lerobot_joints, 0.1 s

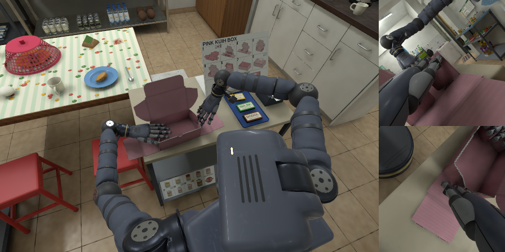R joints 98 37 -104 84 104 -76 -50, 553 -206 837, 4 -48 -88, -7 87 -48, 29, tips 55 104 75, 27 143 97, 4 152 102, -17 145 98, -40 123 85. L joints 48 24 -33 55 113 -100 -96, 535 129 772, -15 -57 -81, 33 74 -58, 29, tips 56 -104 74, 27 -142 98, 4 -154 102, -18 -145 98, -40 -124 85. Torso joints 567. Base. Camera 2 169 1596, 56 -22 -80, -34 -94 3
{"right_j1.pos": 98.0, "right_j2.pos": 37.0, "right_j3.pos": -104.4, "right_j4.pos": 84.3, "right_j5.pos": 103.6, "right_j6.pos": -75.9, "right_j7.pos": -49.8, "right_grip.pos": 30, "right_thumb_x.pos": 55.3, "right_thumb_y.pos": 103.8, "right_thumb_z.pos": 74.8, "right_index_x.pos": 26.7, "right_index_y.pos": 143.5, "right_index_z.pos": 97.2, "right_middle_x.pos": 3.8, "right_middle_y.pos": 152.3, "right_middle_z.pos": 102.4, "right_ring_x.pos": -17.4, "right_ring_y.pos": 144.9, "right_ring_z.pos": 98.0, "right_little_x.pos": -40.3, "right_little_y.pos": 122.9, "right_little_z.pos": 84.8, "left_j1.pos": 47.9, "left_j2.pos": 24.4, "left_j3.pos": -33.4, "left_j4.pos": 54.7, "left_j5.pos": 112.5, "left_j6.pos": -99.6, "left_j7.pos": -95.9, "left_grip.pos": 31, "left_thumb_x.pos": 56.1, "left_thumb_y.pos": -103.5, "left_thumb_z.pos": 74.2, "left_index_x.pos": 26.7, "left_index_y.pos": -142.1, "left_index_z.pos": 98.1, "left_middle_x.pos": 4.1, "left_middle_y.pos": -153.7, "left_middle_z.pos": 102.0, "left_ring_x.pos": -17.8, "left_ring_y.pos": -144.9, "left_ring_z.pos": 97.6, "left_little_x.pos": -40.1, "left_little_y.pos": -123.7, "left_little_z.pos": 84.6, "t1.pos": 567.1, "forward.pos": 0.0, "left.pos": 0.0, "turn_left.pos": 0.0}

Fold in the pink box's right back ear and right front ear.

{"right_j1.pos": 98.8, "right_j2.pos": 33.3, "right_j3.pos": -105.3, "right_j4.pos": 82.9, "right_j5.pos": 105.1, "right_j6.pos": -75.1, "right_j7.pos": -48.0, "right_grip.pos": 31, "right_thumb_x.pos": 55.4, "right_thumb_y.pos": 104.2, "right_thumb_z.pos": 75.1, "right_index_x.pos": 26.6, "right_index_y.pos": 142.7, "right_index_z.pos": 97.7, "right_middle_x.pos": 4.2, "right_middle_y.pos": 152.9, "right_middle_z.pos": 102.0, "right_ring_x.pos": -17.4, "right_ring_y.pos": 141.9, "right_ring_z.pos": 100.0, "right_little_x.pos": -40.3, "right_little_y.pos": 122.7, "right_little_z.pos": 84.9, "left_j1.pos": 48.4, "left_j2.pos": 23.3, "left_j3.pos": -35.0, "left_j4.pos": 51.6, "left_j5.pos": 111.0, "left_j6.pos": -100.2, "left_j7.pos": -95.3, "left_grip.pos": 26, "left_thumb_x.pos": 54.7, "left_thumb_y.pos": -104.0, "left_thumb_z.pos": 74.4, "left_index_x.pos": 27.8, "left_index_y.pos": -134.8, "left_index_z.pos": 104.5, "left_middle_x.pos": 4.1, "left_middle_y.pos": -153.7, "left_middle_z.pos": 102.0, "left_ring_x.pos": -18.2, "left_ring_y.pos": -144.8, "left_ring_z.pos": 97.6, "left_little_x.pos": -39.1, "left_little_y.pos": -119.7, "left_little_z.pos": 89.6, "t1.pos": 561.0, "forward.pos": 0.0, "left.pos": 0.0, "turn_left.pos": -0.1}
